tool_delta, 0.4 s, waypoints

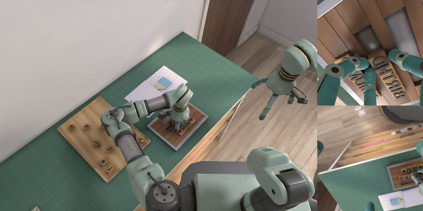R 422 739 499, 0 100 0, -100 0 1, 142, tips 0 -82 147, 71 41 147, -71 41 147. L 103 1011 546, 2 100 -1, -74 2 67, 26, tips 0 40 147, 10 -6 147, -10 -6 147. Base. Camera 1046, 1 84 54, 100 -1 0

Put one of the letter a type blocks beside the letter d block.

R500500500500500500500 L510502468500500500501t500500500i500500500m499500499 B500500499
